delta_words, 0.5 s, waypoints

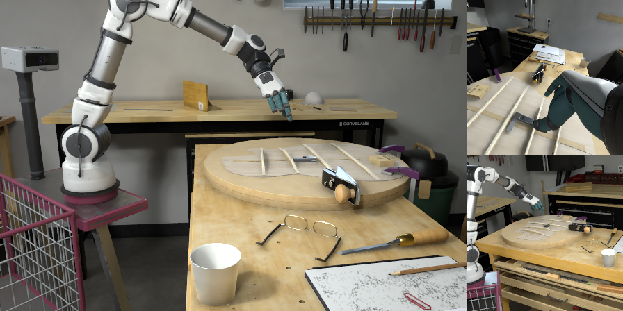R 156 212 1192, 40 92 2, 6 0 -100, 39, tips 15 9 124, 15 84 126, 6 43 74, -10 40 66. Camera 394, 0 27 96, 100 0 0

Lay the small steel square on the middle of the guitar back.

R left 1 up 2 away 1 tipaway 0 open 1t500499500i500500500m500500499r500500499
